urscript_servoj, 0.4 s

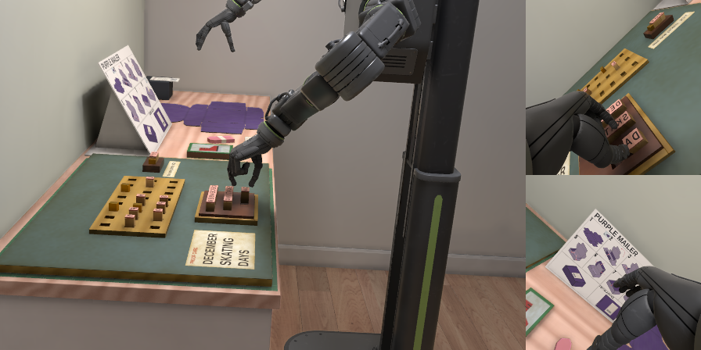R joints -15 133 -7 121 78 -21 59, 475 -352 1100, 0 0 -100, 100 0 0, 81, tips 13 -10 103, 18 89 104, 3 90 105, -11 90 102, -24 88 86. L joints 63 68 -111 134 5 -63 96, 370 222 874, 2 -2 -100, -100 -1 -2, 15, tips 12 -20 104, 13 -59 105, 5 -37 59, -8 -33 54, -18 -33 48. Torso joints 798. Base. Camera 359 1654 1343, -2 -95 -30, -100 0 6
servoj([-0.2622, 2.3298, -0.1187, 2.1184, 1.3645, -0.3655, 1.0383]) # right
rq_move(0) # right
set_thumb([0.013, -0.010, 0.103]) # right
set_index([0.018, 0.089, 0.104]) # right
set_middle([0.003, 0.090, 0.105]) # right
set_ring([-0.011, 0.090, 0.102]) # right
set_little([-0.024, 0.088, 0.086]) # right
servoj([1.0967, 1.1848, -1.9440, 2.3337, 0.0938, -1.1058, 1.6817]) # left
rq_move(207) # left
set_thumb([0.012, -0.020, 0.104]) # left
set_index([0.013, -0.059, 0.105]) # left
set_middle([0.005, -0.037, 0.059]) # left
set_ring([-0.008, -0.033, 0.054]) # left
set_little([-0.018, -0.033, 0.048]) # left
set_torso([0.798])
set_base([0.000, 0.000, 0.0000])

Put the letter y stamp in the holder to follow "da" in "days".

servoj([-0.2641, 2.3295, -0.1178, 2.1176, 1.3630, -0.3653, 1.0395]) # right
servoj([1.2677, 1.2661, -1.9377, 2.1125, 0.3503, -0.8169, 1.4474]) # left
rq_move(205) # left
set_index([0.013, -0.058, 0.105]) # left
set_middle([0.005, -0.037, 0.062]) # left
set_ring([-0.008, -0.034, 0.055]) # left
set_little([-0.017, -0.033, 0.049]) # left
set_base([0.000, 0.000, -0.0002])
